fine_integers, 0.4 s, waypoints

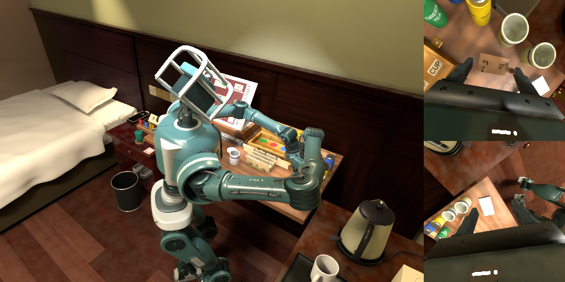R 454 -168 496, 0 0 -100, -94 -35 0, 74. L 583 38 357, 38 -17 -91, -41 -91 0, 90. Base. Camera -71 -865 1239, 18 80 -57, 98 -22 0
45420,-16784,49598,25789,-17909,56,7402,58289,3793,35665,29141,-6321,6342,8986,0,0,0

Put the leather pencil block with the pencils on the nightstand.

45406,-16789,49545,25785,-17906,50,7402,59044,3425,31154,29163,-6337,6375,8986,-13,5,0
